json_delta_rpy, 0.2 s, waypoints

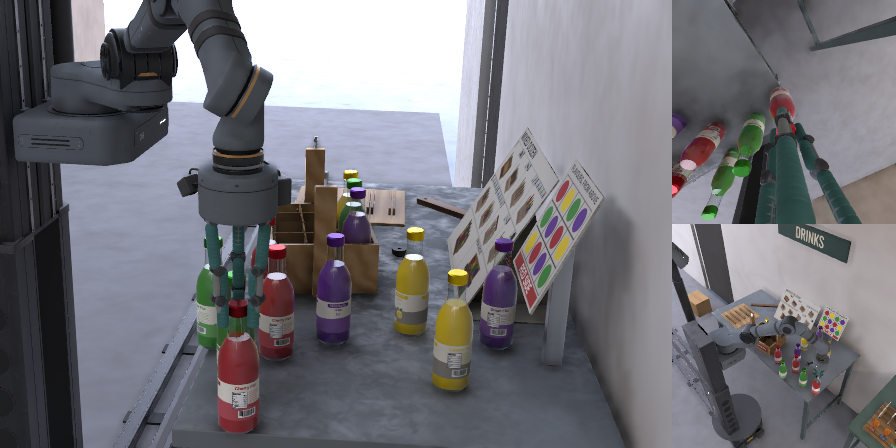R 428 -483 162, 0 1 -100, 20 -98 -1, 29. Base. Camera 660 -1590 660, -9 95 -31, 99 11 3

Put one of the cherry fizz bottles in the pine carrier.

{"arm": {"position": {"x": 0.0, "y": 0.0, "z": 18.0}, "grip": 0.00}}
